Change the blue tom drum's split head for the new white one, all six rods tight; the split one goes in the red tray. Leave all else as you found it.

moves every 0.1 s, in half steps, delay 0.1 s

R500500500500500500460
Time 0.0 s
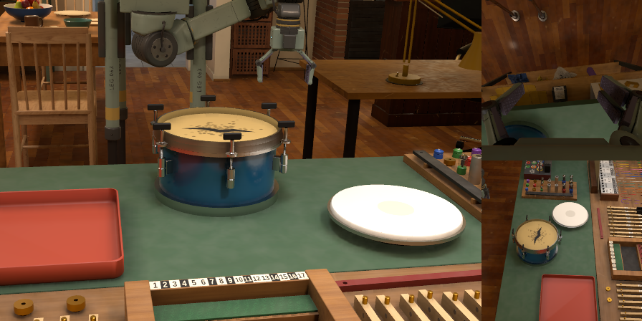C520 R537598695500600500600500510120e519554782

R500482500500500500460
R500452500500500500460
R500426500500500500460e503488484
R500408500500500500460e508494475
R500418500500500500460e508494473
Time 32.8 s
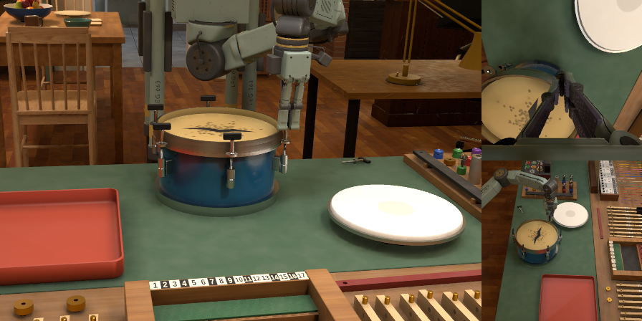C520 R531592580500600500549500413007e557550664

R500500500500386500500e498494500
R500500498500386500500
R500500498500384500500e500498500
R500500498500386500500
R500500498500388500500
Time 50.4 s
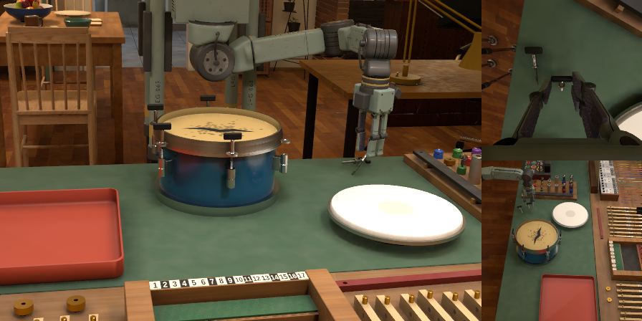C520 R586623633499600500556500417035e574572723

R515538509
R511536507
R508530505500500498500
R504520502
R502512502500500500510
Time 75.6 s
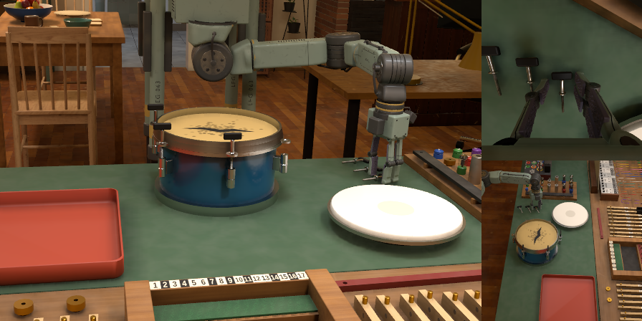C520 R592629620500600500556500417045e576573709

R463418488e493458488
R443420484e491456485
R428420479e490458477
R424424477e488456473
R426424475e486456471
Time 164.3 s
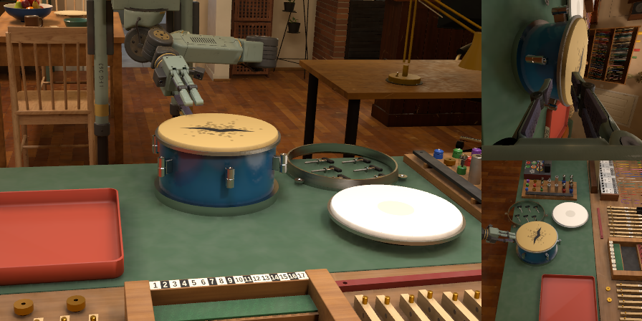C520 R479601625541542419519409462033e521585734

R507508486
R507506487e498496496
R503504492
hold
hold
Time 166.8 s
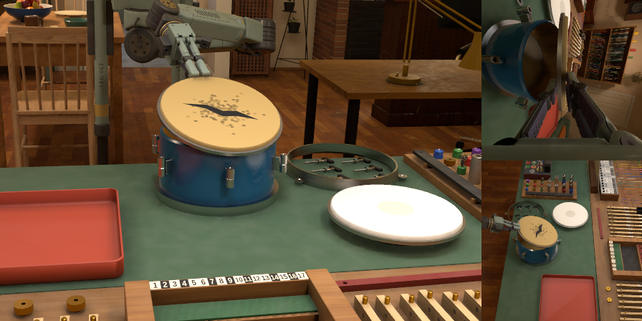C520 R482575618541543419519410462015e518570730

R493440488500502500500
R480458475500506500500
R459478453502512500500e479480461
R441490432504518500500
R429498421506522502500
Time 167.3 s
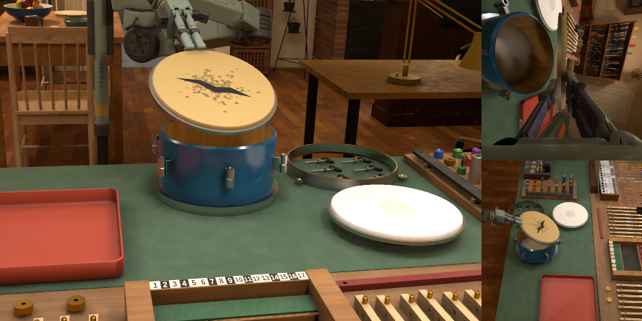C520 R476563610536545418517411459015e513564721

R426500417506524502500
R422500413504524502500e455498431
R424500415502524500500e454498435
R422500413500524500500e449504433
R424500411500524502500e448506437
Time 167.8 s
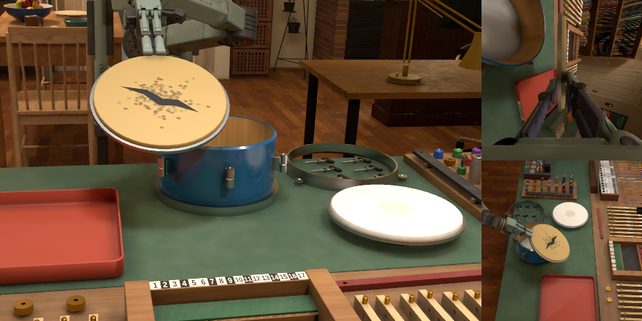C520 R457563588517550415509413451015e501563703

R424502413498524502500
R424500415498526500500
R424500415496524500500
R424500415496524500500
R424500413494524500500
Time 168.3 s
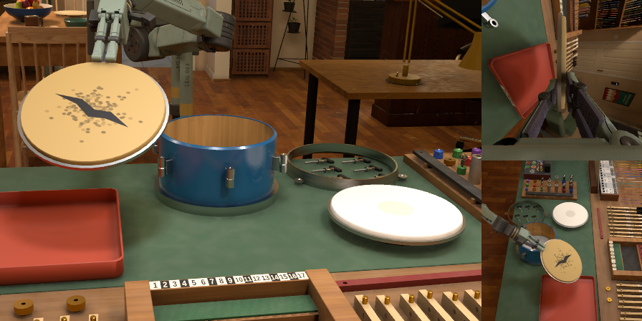C520 R437563565498550413499413450015e483566686

R426502417494524500500e421508453
R435512424494520500500e423510459
R446524437494516500500e434516464
R465552460496510500500e466530478
R480574477500506500500e491538491
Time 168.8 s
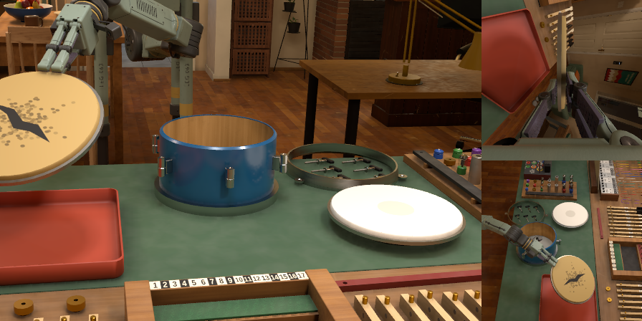C520 R420566547482547414491412454015e466570677

R493594488502502498500
R498590496504502498500
R502574500
R502548500502500500500
R500524502
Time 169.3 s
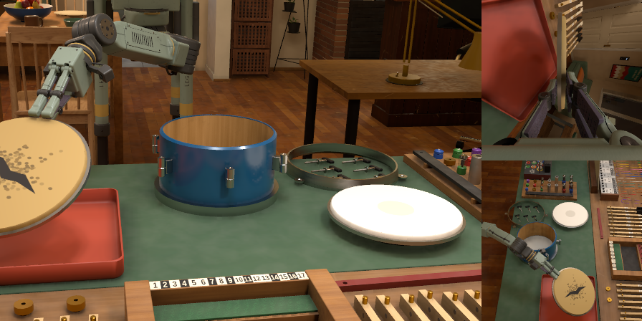C520 R419587544480549415488413452015e467580676

hold
R500500500
hold
hold
hold
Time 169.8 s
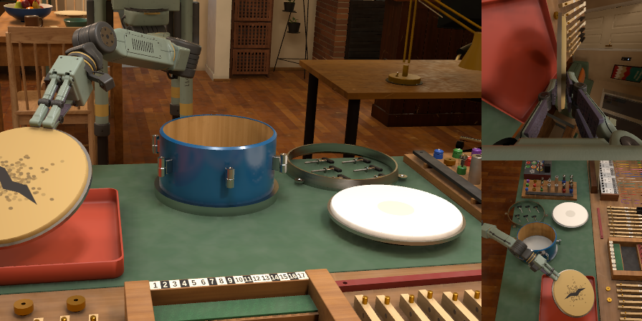C520 R418589544481550415489413452015e467580676

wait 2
R500526500
R498550498
R497556492
R497538490
R497524486
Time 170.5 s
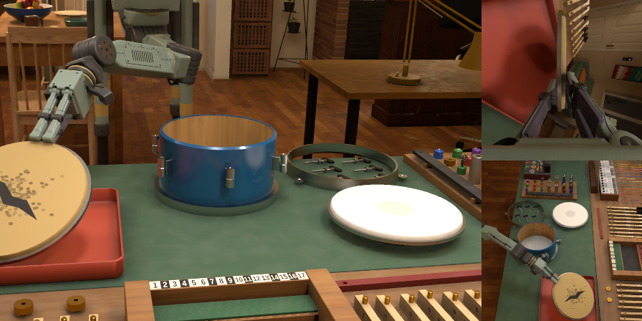C520 R418598543481550415489413452015e467586676

R497514484500500500539
R497506488e488494495
R500502496
hold
hold
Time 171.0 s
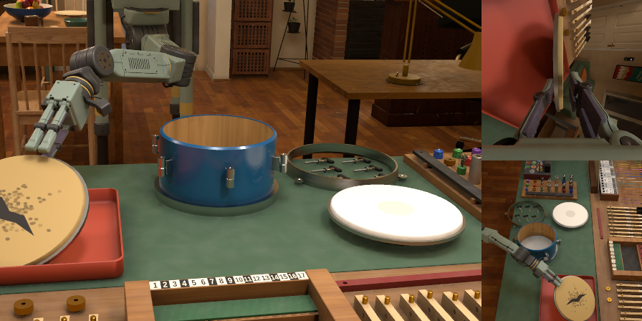C520 R417600541481550415488413452035e465585675

hold
hold
hold
R500502500
R500512502
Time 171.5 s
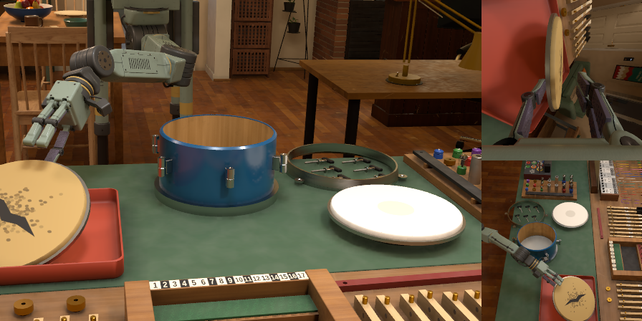C520 R417601541481550415489413452054e465585675

R502526506502500500500
R503534508508500499500
R502536506516500497500
R500544506524500494500
R500552506528500492500
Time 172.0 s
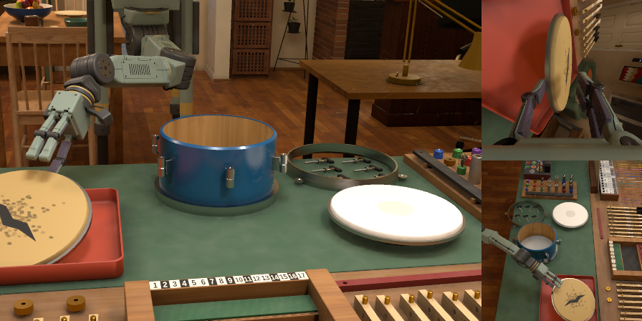C520 R418609542482559421487419443054e462587674

R502558506528500494500
R500556506526500494500
R500548506520500495500
R500538506512500497500
R502528504
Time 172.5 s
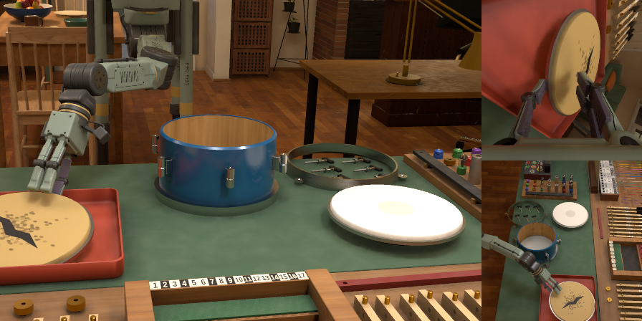C520 R418623544484574434483432428054e452587671

R502520504502500500500
R503512508
R503504516
R505500518e535500508
R503500518
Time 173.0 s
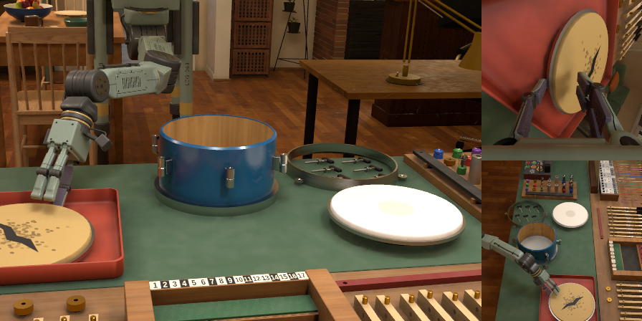C520 R419626547485574435483433428054e457589672

R503500512
hold
hold
hold
R500472504
R503438510500498500500
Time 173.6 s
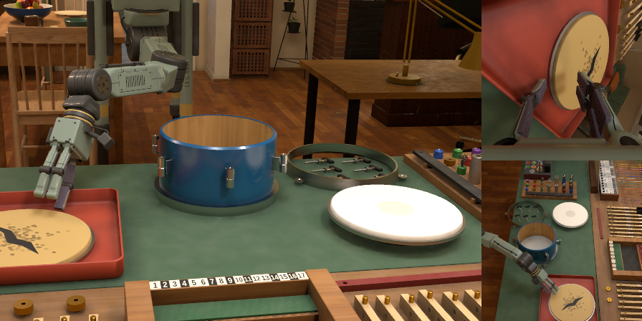C520 R419625548484574435483433428054e460588673

R505406518496492500500
R506396526494486500500e531448512
R510390531490480501500e537446516
R516392533486476501480e539446519
R534406536486474501500
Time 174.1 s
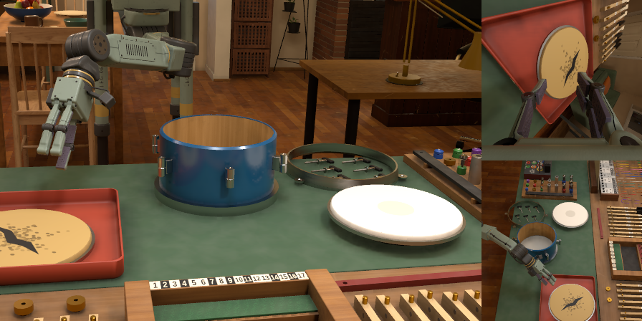C520 R421600554492570429492429431054e468576677

R556428534488476499500
R582452535492480499500
R602472533494482498500e567488540
R612488531496484500500e569496544
R616498528496484498500e567500548
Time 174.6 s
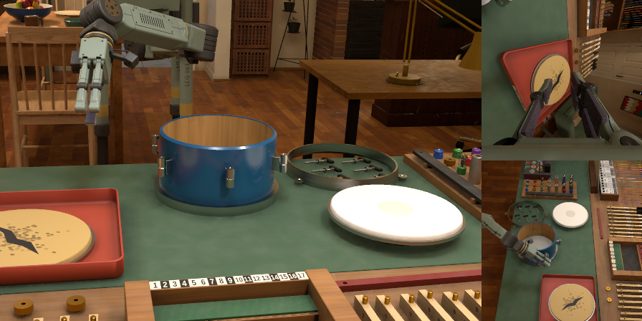C520 R440585564507563423504422437034e484571686

R614502527498486498500e559504544
R614502529498486498500e555506544
R614500529498486498500e553508549
R614500529496486498500e549506547
R610500527496488498500e545508547
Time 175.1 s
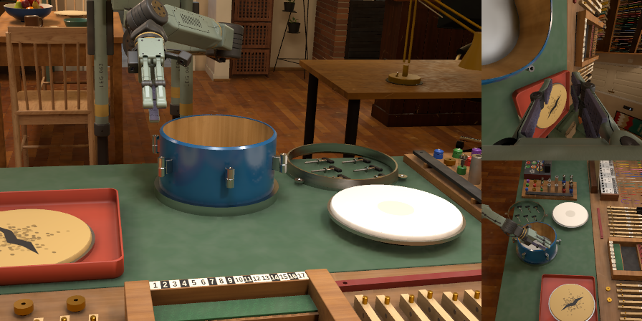C520 R471585571518560422511420441034e499572698

R612500529496488496500e543508549
R616500528496486496500e539510548
R610500527494486498500e535510546
R612500529494488498500e533510544
R612500529494488498500e529510542
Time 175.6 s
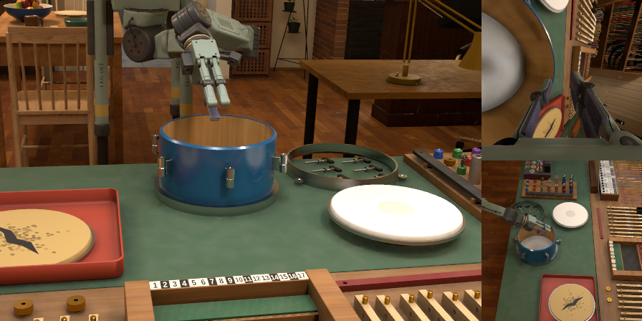C520 R500585578528556422516417446034e509575711

R616500528494486498500
R610500529494488498500
R612498529492488497500
R614498531492488497500e520510537
R612500529492488499500e516506531
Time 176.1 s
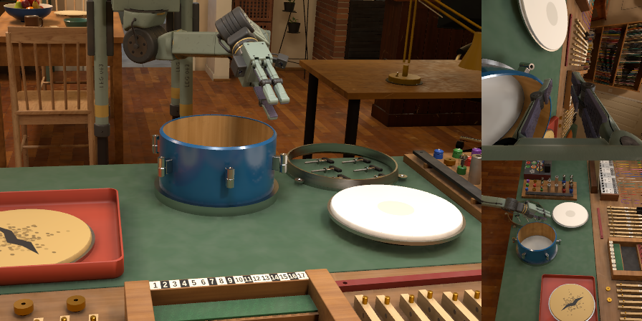C520 R530585586538551422520414454034e516579721

R612504529492488499500e514510529
R602516525492488499500
R594530524494490496500
R569556517494492498500
R547582513496494498500
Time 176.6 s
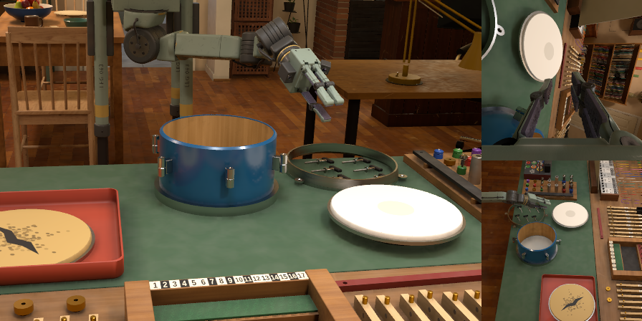C520 R557589593546545424523411461034e519585727

R522602505e503556516
R508608499e499558510
R505606492e494552498
R509594483
R513568477
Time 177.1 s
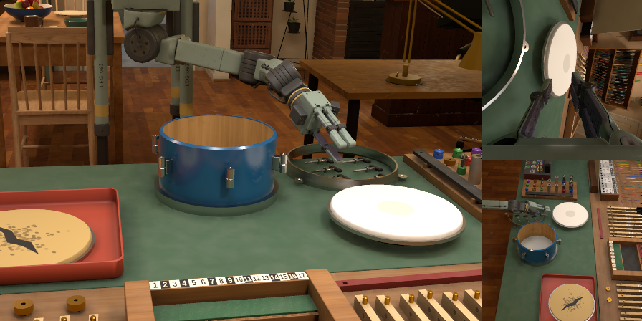C520 R562616592548544424523410463034e518599727

R513540479
R507516486
hold
hold
hold
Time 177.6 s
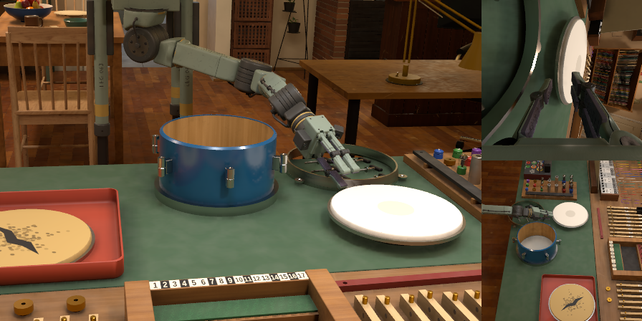C520 R564623589548544424523410463034e516601724

hold
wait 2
R509508485
R518516473
R520518469
R516514473
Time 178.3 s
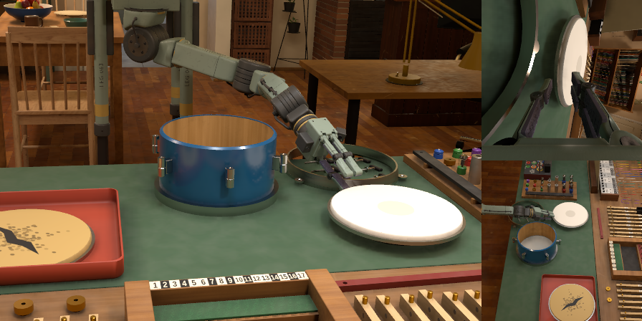C520 R566625585548544424523410463034e513601718

R514512475
R513512477
R509508487
hold
hold
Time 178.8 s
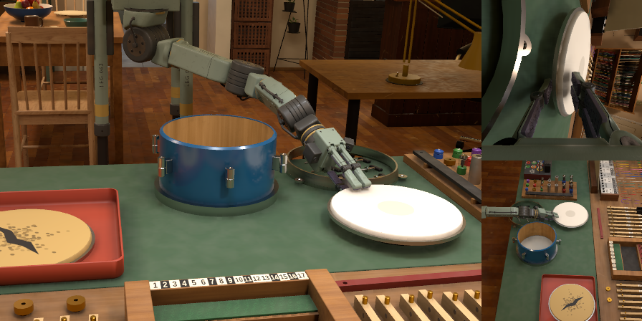C520 R570628580548544424523410463034e510600712

R500500500500500500466
hold
hold
hold
hold
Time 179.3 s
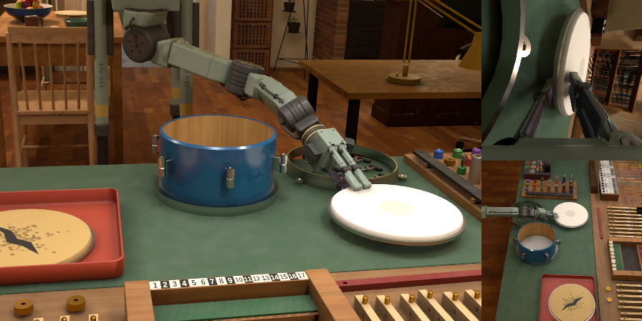C520 R570628580548544424523410463026e510600712

hold
hold
hold
hold
hold
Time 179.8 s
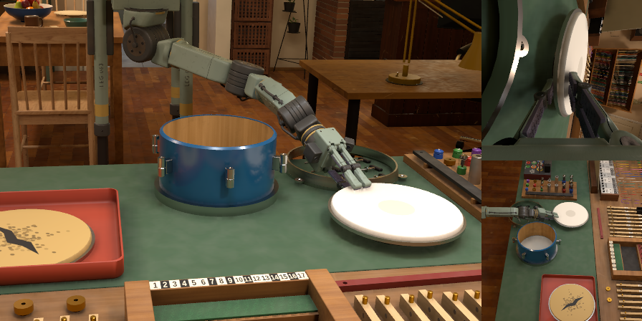C520 R570627580548541423522409465025e510601712

R500490500504500502500
R500472498502500502500
R502450496498500498500
R504434494492500497500
R506424494490500495500
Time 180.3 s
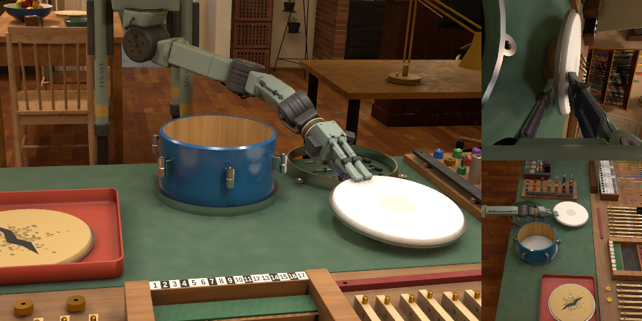C520 R570619579549537421519407468019e511598713

R506422496492500495500e506466500
R502410496496500496500e504452500
R500392498496500498500e504442496
R496386500
R494390502498500498500
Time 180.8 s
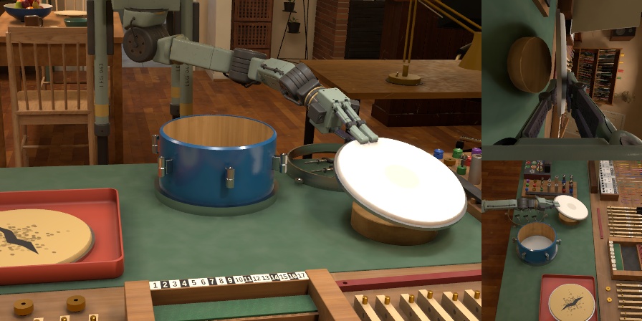C520 R571595578550530419516404475013e511587713

R478402507498498498500
R459414513496496498500
R435438522498494498500
R416462528498494498500e519488539
R402482533500492500500
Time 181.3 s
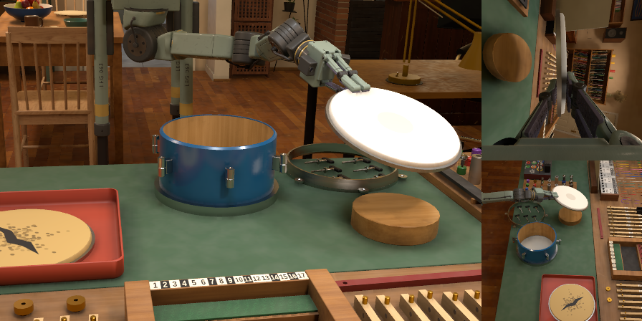C520 R560573582554528420516404477013e514579718

R398496533500492500500
R394500533500492500500
R396504533500492500500
R396502533500492500500e500494500
R394502533500492500500e498490496
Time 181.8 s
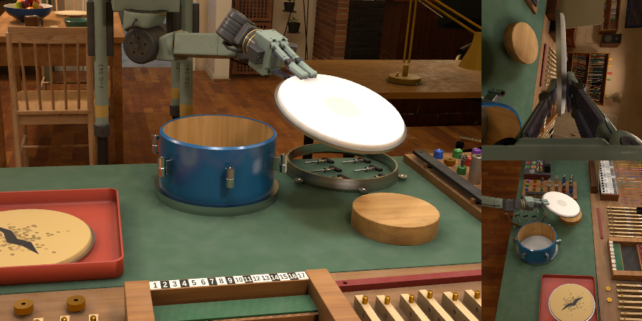C520 R533572591559528425517404478013e516579722

R394502533500492500500e493492486
R394504533500492500500e491492483
R392504533498492500500e486490475
R394500533498492500500e482490467
R396500533500492500500e477488461
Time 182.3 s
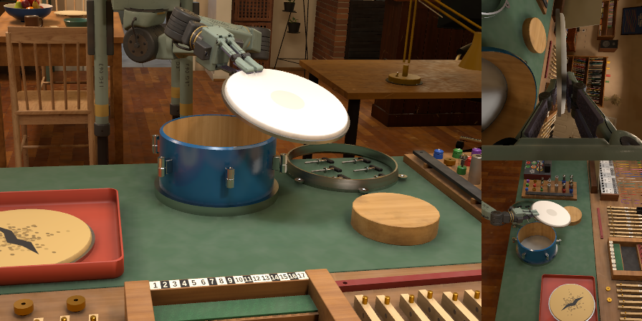C520 R505572600565527429518404480013e513576717

R396502533500492498500e469484452
R398502531500492498500e467488450
R412502528498492500500e467488454
R433502520498494500500
R455500513
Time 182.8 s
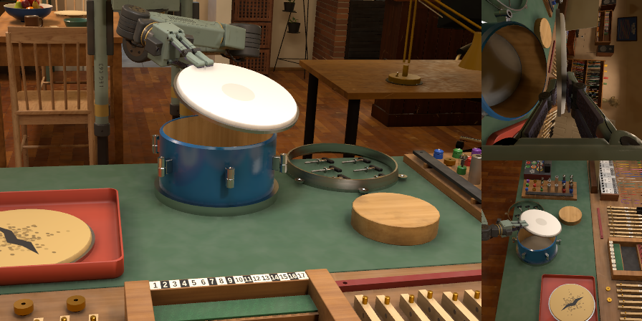C520 R480572609570526433519403482013e505573705

R478500505
hold
hold
R500502500
hold
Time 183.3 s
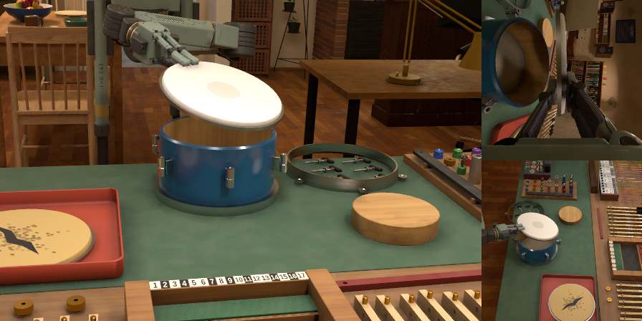C520 R476572610570526434519403482013e504572704

R500500500
hold
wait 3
R498520498
R498538498
R500542498500500498500
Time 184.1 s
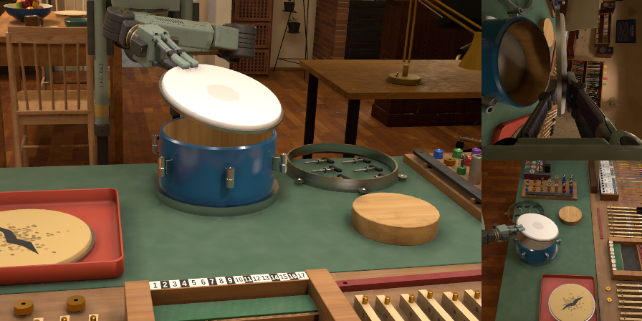C520 R476576610570526434519403482013e504575704

R500536500500498500510
R500526500
R500522500500500500500
R498524504
R495528508e502508502
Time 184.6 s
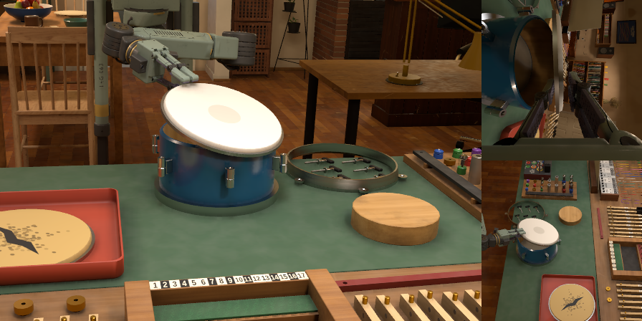C520 R476584610571526434519403483024e505579704

R487534513500500500491e502512500
R483540515e500514498
R481542517
R481538517
R483530515
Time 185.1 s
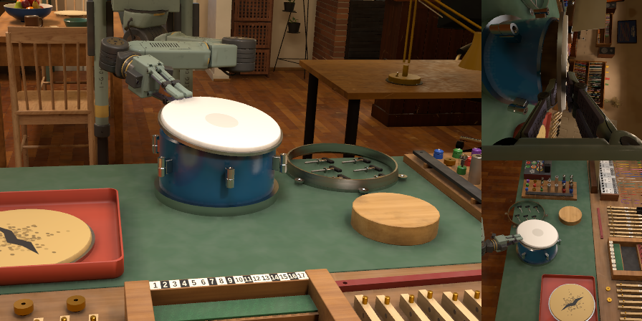C520 R472593614571525434519403483016e505582703

R487528511
R491522509
R491518509
R492516507
R492518505
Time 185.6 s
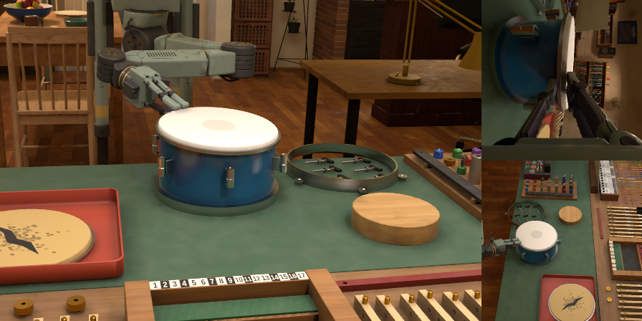C520 R470600615571525434519403483017e504586702

R494518504
R494518504502500500505
hold
R492502507
R487496511
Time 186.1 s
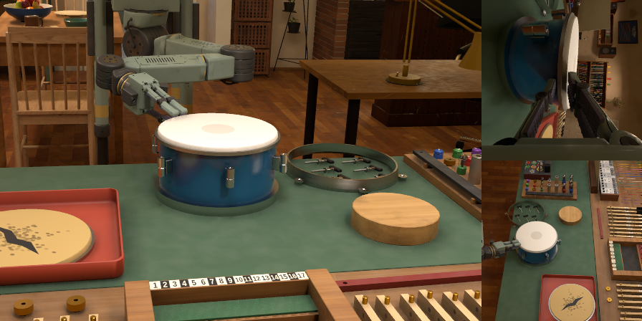C520 R469603616571525434518403483022e504588702

R477492520e495490492
R468484528e489446489
R462478533e481398487
R470478528500500500500e482400493
R479486519e486428499
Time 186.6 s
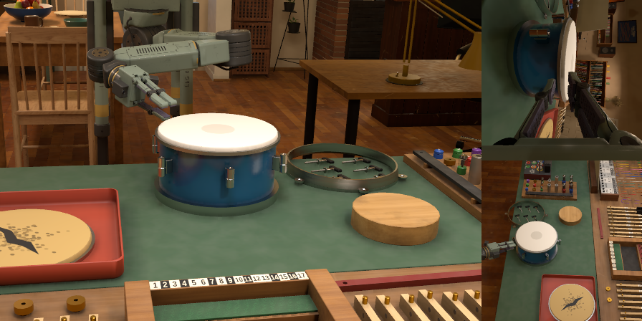C520 R462599623571525434518403483022e500572700

R491494511e492464501
Re494488498
hold
hold
hold
hold
